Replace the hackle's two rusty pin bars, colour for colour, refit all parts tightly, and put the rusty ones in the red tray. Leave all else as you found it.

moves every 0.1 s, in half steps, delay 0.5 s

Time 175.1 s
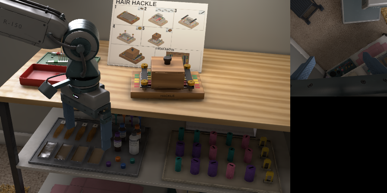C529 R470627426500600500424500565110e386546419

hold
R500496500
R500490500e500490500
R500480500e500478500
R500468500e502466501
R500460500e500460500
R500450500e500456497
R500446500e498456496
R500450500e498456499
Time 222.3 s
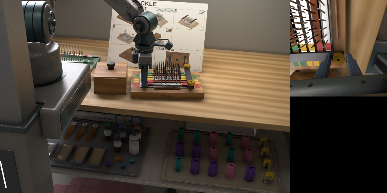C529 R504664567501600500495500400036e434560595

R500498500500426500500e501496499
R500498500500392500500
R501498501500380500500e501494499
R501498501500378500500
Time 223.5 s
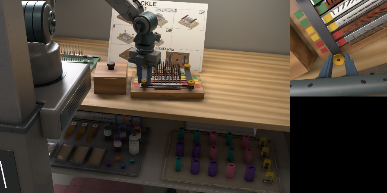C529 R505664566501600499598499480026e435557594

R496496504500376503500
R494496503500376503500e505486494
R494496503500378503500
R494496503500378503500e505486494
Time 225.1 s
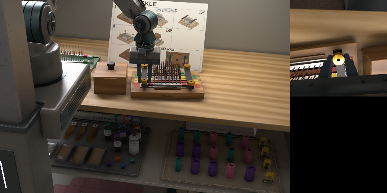C529 R505663567501600500402501482026e441547589

hold
hold
R500486500500506500500
R500474500500516500500e486490498
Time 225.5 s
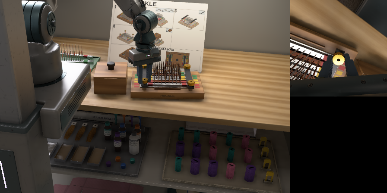C529 R505663567501600500413500452026e442546588

R501470499500544500500e480494501
R503474497500574500500e483500503
R507480496500590500500e490506505
R511486491500594500500e497512506
R517496488500596500500e507518507
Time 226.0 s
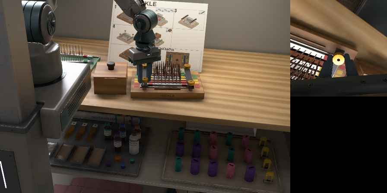C529 R505661567501600500410501456026e441544588

R522504485500596500500e514524508
R525510482500594500500e521528506
R526514481500594500500e524530506
R528514479500596500500e528528505
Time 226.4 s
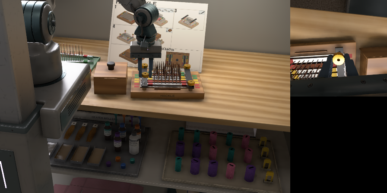C529 R506656566501600500401501514026e438545589

R528516479500596500500e528528505
R526516481500596500500e531528502
R526516481500594500500e528528502
R526516481500594500500e526526502
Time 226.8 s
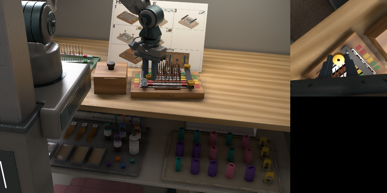C529 R511658563501600499432501574026e442551590

R523518481500596500500e528526499
R521520484501596499500e525526499
R517522488501596499500e518524501
R512524490500596500500e514526502
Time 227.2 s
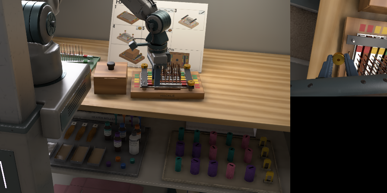C529 R517661558500600499495501600026e448557591

R510528493500596500500e516526501
R507532496500594500500e513526501
R503532497500594500500e510524501
R501532499500590500500e506522503
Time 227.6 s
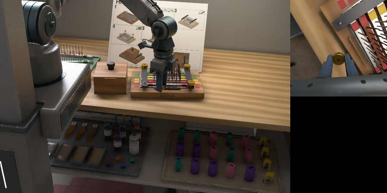C529 R521665555501600500553500585026e453561591

R500530500500580500500e507520501
R500526500500552500500
R500518500500522500500
R500510500
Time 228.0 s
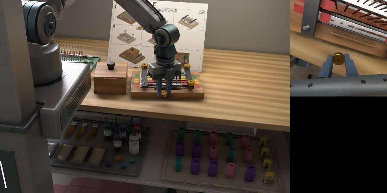C529 R523671554501600500595500532026e456567591

hold
hold
R499502499500500500518
hold
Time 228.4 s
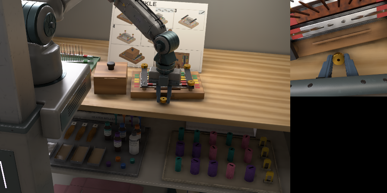C529 R523677554500600500599499485026e458571592

hold
hold
R500490500500502500500
R500474500
R503450503500518500500
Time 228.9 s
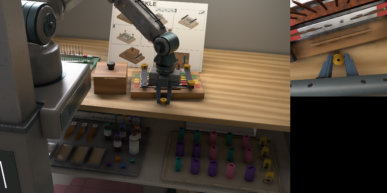C529 R522678554501600500599499484040e458572591

R507428504500548500500e483458498
R517418508500572500500e483458498
R527422515500582500500e490468496
R545434523499584501500e501484496
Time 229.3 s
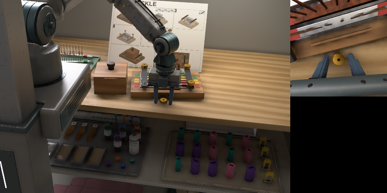C529 R522677554501600500599499483044e458570591

R563450532499586501500e521502492
R576468539500584500500e534514490
R585484544500580500500e543528489
R576494539500568500500e543534489
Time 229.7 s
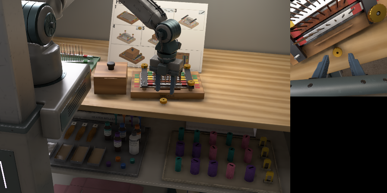C529 R525662555501600500586499448044e455562591

R556498528500548500500
R532500516501526499500
R512500508501510499500
hold
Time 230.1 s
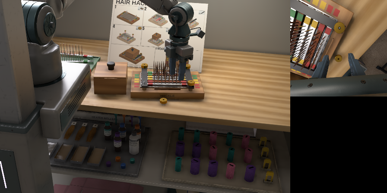C529 R538652562500600500541499409044e461565589

hold
hold
R500518497
R498536496
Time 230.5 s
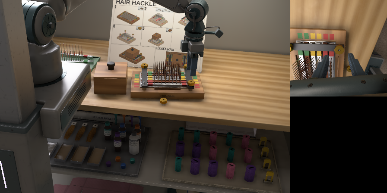C529 R548652567500600499513499401044e466568587

R500550494
R500552494
R498542496e504526501
R500526497e500524503
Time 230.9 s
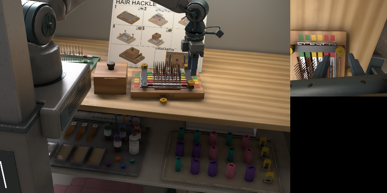C529 R548653568500600500512500401044e466569587

R500510500e497514503
R500502500500500500460e500502500
R500500500500502500460e501494499
R500500500500502500465e500500500
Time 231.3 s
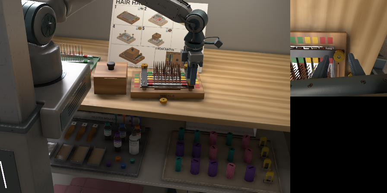C529 R548663566500600500512500401044e468574587

Re500500500
R500500500500492500500
R500500500500450500500
R500500500500404500500e503490497
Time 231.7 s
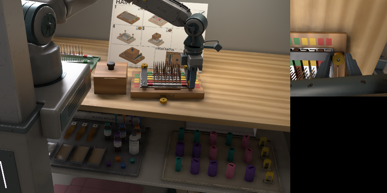C529 R548665567500600500511500401026e468575587

R500500500500380500500
R500500500500376500500e504486496
R499500501500374500500e503490497
R499500501500374500500
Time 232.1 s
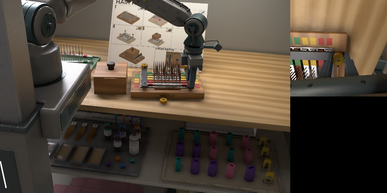C529 R548665566500600500525500403026e469574587

R499500501500376500500e505482494
R499500501500376500500
R497500503500374500500e507482493
R496500504500374500500e505486494
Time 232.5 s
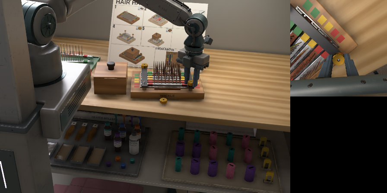C529 R549665566500600499590499457026e469572586

R496500504501376501500
R494498503501376501500e507476490
R494498503501374501500
R494498503501374501500e508476488
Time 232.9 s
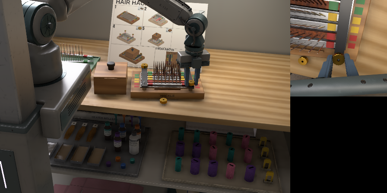C529 R549665566501600499590500544026e471568585

R494498503501376501500
R494498503499376501500
R494498500499376501500e511472483
R494498500500376503500e511476483
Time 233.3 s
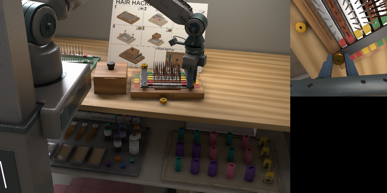C529 R549665566501600499521501598026e473564583

R494498500499374501500
R496498502500374500500e515472478
R496498502501376501500
R497498500500376500500e518474475
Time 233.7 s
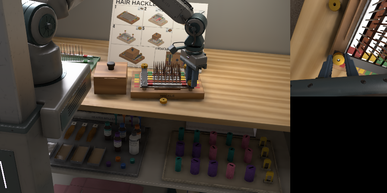C529 R549665566501600499437501577026e475558579

R497498500500376500500
R499498501500384500500
R499498501500424500500
hold
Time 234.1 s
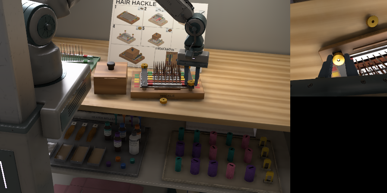C529 R549665567501600499400501498026e478553575

hold
hold
R499498501500500500510
hold
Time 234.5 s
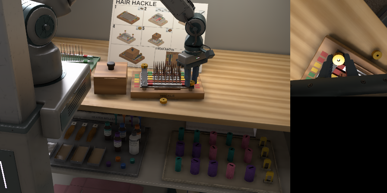C529 R548665566501600499429500430026e482548569

hold
hold
R501500499500528500500e495512511
R501500499500576500500
R500500500500610500500
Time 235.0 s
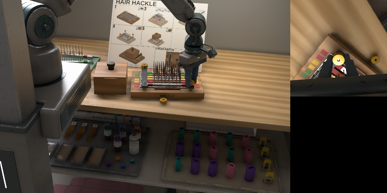C529 R548665567501600499431500428036e482548569

R500500500500622500500e481528529
R499500499501624501500
R500500500501624501500e480530528
R500500500500624500500
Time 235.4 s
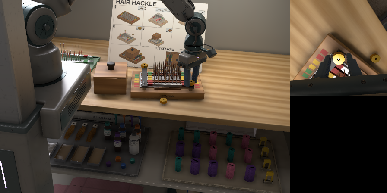C529 R549665566501600499421500439036e481549571

R500502500499624501500
R500500500500624500500e488528519
R500500497500624500500
R500500500500624500500
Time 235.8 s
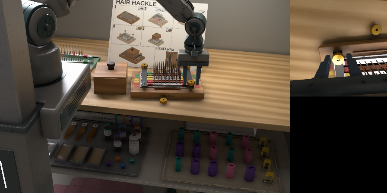C529 R548665567501600499401501510036e478553575

R500500500500624500500e489526515
R500500500500624500500
R499502499500626500500e491526513
R499500499500626500500
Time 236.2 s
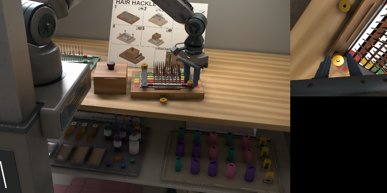C529 R549664567501600499456501590036e474561581

R500500500500624500500e490522510
R500500500500624500500
R501500499500624500500e493520507
R500500500500624500500
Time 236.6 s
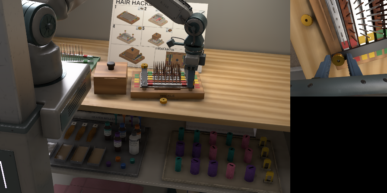C529 R548664567501600499543500590036e472566584

R500500500500624500500e493518507
R499500499500624500500
R501500499500624500500e495518506
R500500500500626500500
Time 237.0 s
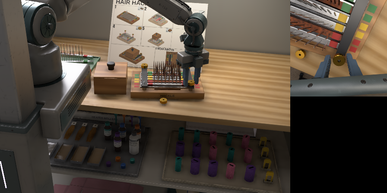C529 R548665567501600499598500522036e470570585

R500500500500626500500e496516504
R500498500500598500500
R499500499500548500500
R500500500500514500464
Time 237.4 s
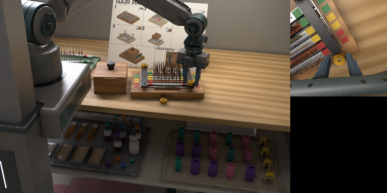C529 R548664566500600499578499438036e469573587

hold
hold
hold
R499500499500472500500
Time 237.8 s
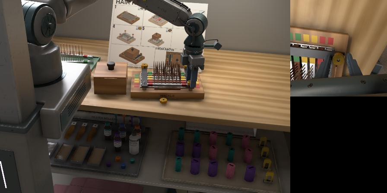C529 R548664566500600500513500401036e468575587

R500500500500424500500e501494499
R500500500500390500500
R500500500500378500500e503490497
R500500500500376500500
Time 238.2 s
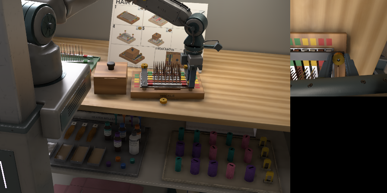C529 R548664567501600500511500401026e468575587

R499502501500374500500e504488496
R499502501500374500500
R499502501500376500500e504488496
R499502501500376500500
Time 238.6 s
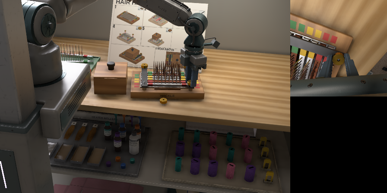C529 R548664566500600500554500416026e469573587

R499502501501374499500e507482493
R496502502501374499500
R496502502500376500500e505478491
R496502502500376500500e508482491
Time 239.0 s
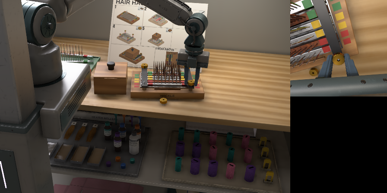C529 R549664566500600499600500501026e470570585

R496502502501376501500
R496502502500374503500e509478487
R496502502499374501500
R494502500499376501500e511478485
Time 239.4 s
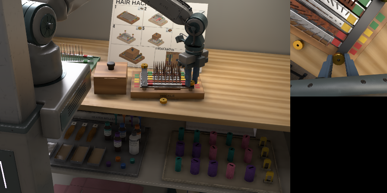C529 R549664566501600499562500579026e472565584

R496502499499376501500
R496502499500376500500e512476484
R496500499500376500500
R497500500499374501500
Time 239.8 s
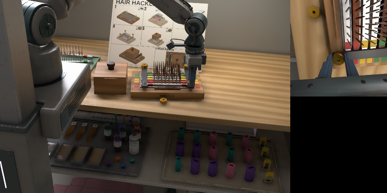C529 R549664566501600499488501599026e473562582

R497500500499374501500e516476477
R497500500500376500500
R497500500500376500500e516476474
R497500500500402500500
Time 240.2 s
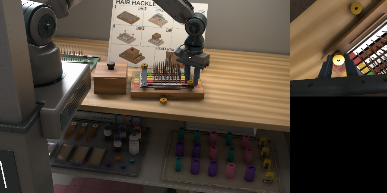C529 R549664566501600500409501542026e477555577

R499500501500450500500
hold
hold
R500500500500500500510
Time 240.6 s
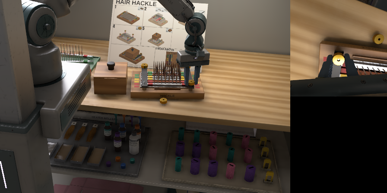C529 R549664566501600499411500455026e480550572

hold
R500500500
hold
R500500500500508500500
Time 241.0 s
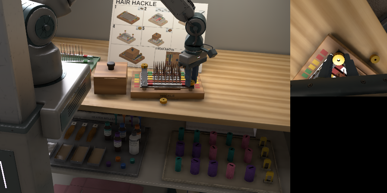C529 R549664566501600499430500428026e481549570

R500500500500550500500
R500500500500596500500e485522525
R500500500500620500500
R499502499500624500500e481530529
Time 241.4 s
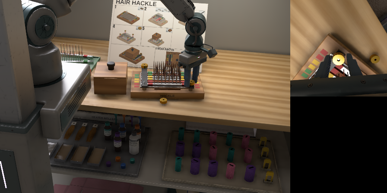C529 R548665566501600499430500428036e481549570

R500500497500624500500
R500500500500624500500e484528523
R500500500500624500500
R500500500500624500500e487528520
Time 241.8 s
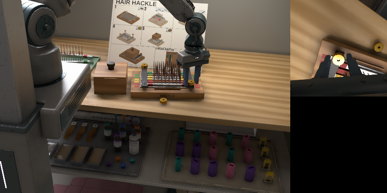C529 R548664566501600499406500466036e480551573

R499500499500624500500
R500500500500624500500e486528517
R500500500500624500500
R500500500500624500500e491526513
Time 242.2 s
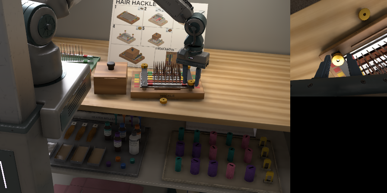C529 R548664566501600499421501562036e475558579

R501500499500624500500
R500500500500626500500e490520510
R500500500500626500500e490522510
R500500500500624500500
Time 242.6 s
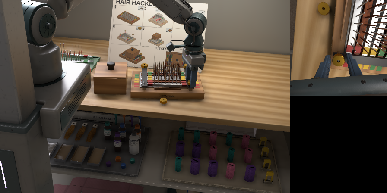C529 R548664566501600499488501599036e473562582

R500500497500624500500e492520509
R500500500501624499500
R500500500500624500500e493520507
R500500500500624500500
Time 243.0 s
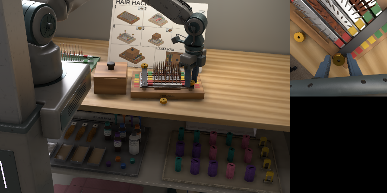C529 R548664567500600499571500571036e471566584

R500500500500624500500e495518506
R497500500500624500500
R499500499500626500500e496514504
R501500499500618500500
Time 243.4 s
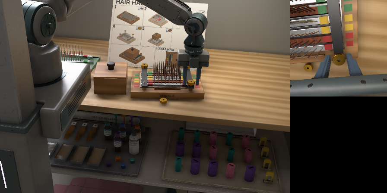C529 R548664566500600500598500478036e469572586

R500500500500574500500
R500500500500528500464
hold
hold
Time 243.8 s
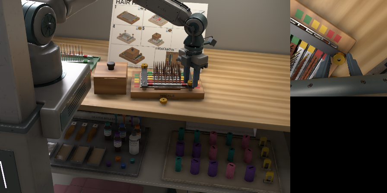C529 R548664566500600500553499415036e468574587

hold
R500500500500492500500
R500500500500450500500e500500500
R500500500499404499500
